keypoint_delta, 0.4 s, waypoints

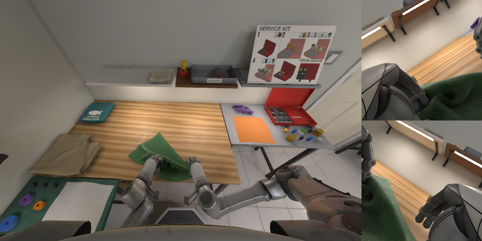R 50 706 267, -18 86 48, -12 -50 86, 40, tips 14 23 134, 25 79 136, 6 79 136, -11 79 131. L -126 706 279, 17 90 40, -15 43 -89, 24, tips 16 -32 134, 24 -73 135, 6 -72 135, -11 -68 131. Base. Head 0 48. Camera 737, 0 74 67, 100 0 0

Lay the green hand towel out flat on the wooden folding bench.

R511503498503503494502496507t499492501i500499500m500499500r500499500 L510501497499501497501497504t499501500i500500500m500500500r500500500 B500500500
